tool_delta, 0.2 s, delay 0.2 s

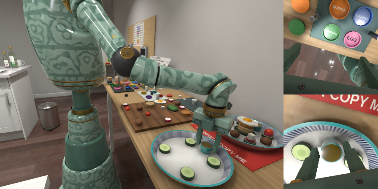R 236 321 418, -1 100 0, 74 0 -67, 46. L -229 166 1241, 0 100 0, 44 0 -90, 110. Base. Camera 357, 1 32 95, 100 -2 0

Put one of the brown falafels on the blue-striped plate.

R496476467501500496500 L500500500 B500500500
